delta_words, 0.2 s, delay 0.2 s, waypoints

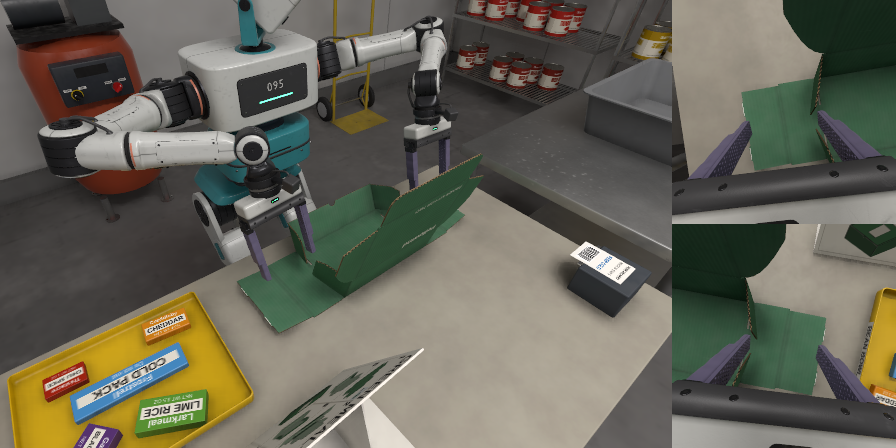R -95 618 603, 21 96 -18, -75 4 -66, 106. L 258 618 892, 14 96 -25, -79 -4 -61, 107. Base. Camera 734, 1 65 76, 100 -1 0

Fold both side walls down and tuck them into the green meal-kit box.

R left 39 down 47 near 10 tipaway 12 cw 1 tipleft 11 open 9 L right 17 down 47 away 36 tipaway 13 ccw 2 tipleft 9 open 8 B499500500
